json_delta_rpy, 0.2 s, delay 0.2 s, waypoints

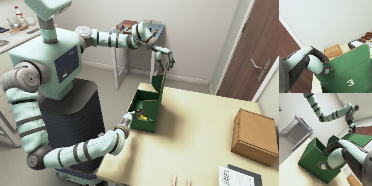R 478 -141 79, 8 59 -80, 11 80 59, 30, tips 12 19 105, 18 60 105, 3 61 105. L 597 36 289, 25 -36 -90, -97 -9 -24, 13, tips 12 -26 104, 18 -51 105, 3 -52 105. Base. Camera 643 -631 677, -19 75 -63, 97 25 1

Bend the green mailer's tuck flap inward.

{"right": {"position": {"x": 0.0, "y": 0.1, "z": -2.6}, "rotation": {"roll": -0.9, "pitch": 0.0, "yaw": -0.4}, "grip": 0.35, "thumb": {"thumb_x": 0.1, "thumb_y": -0.2, "thumb_z": 0.0}, "index": {"index_x": -0.7, "index_y": 0.7, "index_z": 0.0}, "middle": {"middle_x": 0.1, "middle_y": -3.1, "middle_z": 0.0}}, "left": {"position": {"x": 0.8, "y": -0.5, "z": -4.4}, "rotation": {"roll": 0.2, "pitch": -0.3, "yaw": -0.1}, "grip": 0.01, "thumb": {"thumb_x": 0.1, "thumb_y": -6.2, "thumb_z": 0.0}, "index": {"index_x": 0.0, "index_y": 8.5, "index_z": 0.1}, "middle": {"middle_x": 0.0, "middle_y": 6.4, "middle_z": 0.0}}, "base": {"forward": 0.0, "left": -0.1, "turn_left": 0.0}}
